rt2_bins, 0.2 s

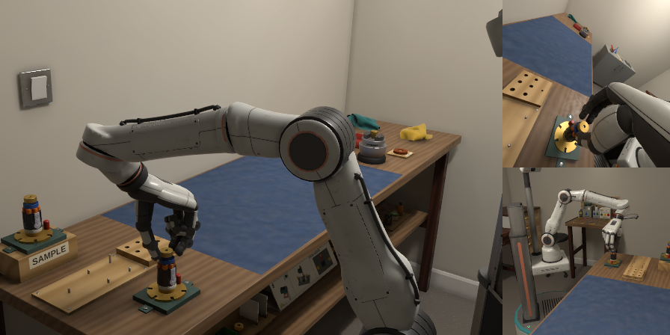R 449 -362 120, -3 0 -100, -82 -57 3, 29, tips 21 41 177, 34 91 178, 9 91 178, -14 58 87, -31 56 79. Base. Camera 380 789 703, -9 -94 -33, -100 8 3

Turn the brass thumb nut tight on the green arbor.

0 128 128 128 128 128 202 202 128 128 128 128 128 128 128 128 128 128 128 129 128 128 128 128 128 128
